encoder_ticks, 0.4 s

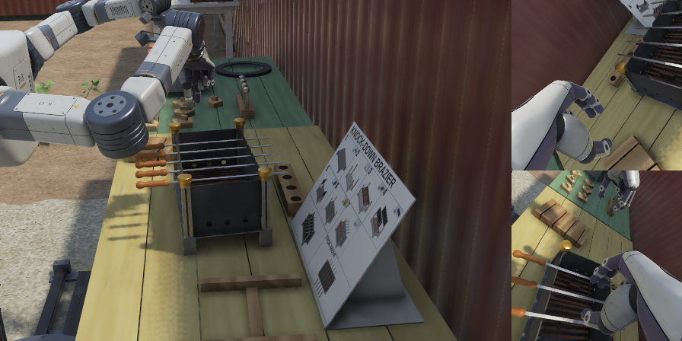R joints 88 29 -67 96 98 -76 -11, 515 -6 302, 0 0 -100, 20 98 0, 40, tips 15 19 124, 24 74 125, 7 75 125, -10 40 66, -22 39 59. L joints 119 73 -103 112 94 -64 16, 520 302 293, 0 0 -100, -91 42 0, 40, tips 15 -19 124, 23 -74 126, 6 -75 125, -10 -40 66, -21 -39 59. Torso joints 654. Base. Camera 501 -1454 732, 11 91 -39, 99 -12 -2
3053,2382,1291,3145,3165,1181,1927,40,15,19,124,24,74,125,7,75,125,-10,40,66,-22,39,59,3400,2877,872,3324,3112,1320,2229,40,15,-19,124,23,-74,126,6,-75,125,-10,-40,66,-21,-39,59,654,0,0,2048

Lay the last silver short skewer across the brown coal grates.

done
